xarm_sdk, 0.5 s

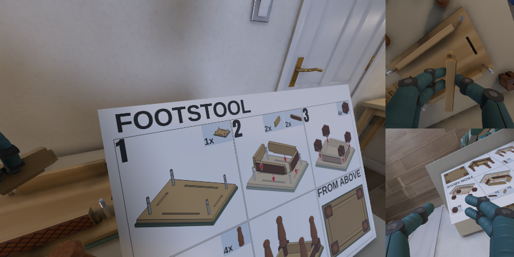R 354 -303 1112, 0 0 -100, 0 100 0, 51, tips 0 -35 145, 12 33 146, -12 33 146. L 358 330 904, 1 0 -100, 26 97 0, 9, tips 0 14 145, 12 -12 146, -12 -12 146. Base. Head 0 28. Camera 199 0 1067, 88 0 -47, 0 -100 0
right.set_servo_cartesian([354.1, -302.6, 1112.3, -179.8, 0.1, 179.9])
right.set_gripper_position(346)
right.move_thumb(0.0, -35.0, 145.4)
right.move_index(11.5, 33.3, 146.4)
right.move_middle(-11.5, 33.3, 146.4)
left.set_servo_cartesian([358.1, 330.2, 903.8, 179.8, 0.6, 165.0])
left.set_gripper_position(59)
left.move_thumb(0.0, 13.7, 144.6)
left.move_index(11.5, -12.3, 145.8)
left.move_middle(-11.5, -12.1, 146.1)
base.move(0.0, 0.0, 0.0)
head.move(0.0, 28.0)

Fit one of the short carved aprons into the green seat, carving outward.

right.set_servo_cartesian([354.1, -302.6, 1112.4, -179.7, 0.1, 179.9])
right.set_gripper_position(345)
right.move_thumb(0.0, -35.0, 145.5)
right.move_index(11.5, 33.7, 146.5)
right.move_middle(-11.5, 33.7, 146.5)
left.set_servo_cartesian([317.4, 396.7, 872.8, 179.9, 0.4, 201.0])
left.set_gripper_position(0)
left.move_thumb(0.0, 0.9, 138.3)
left.move_index(11.5, -1.9, 141.5)
left.move_middle(-11.5, -1.7, 141.7)
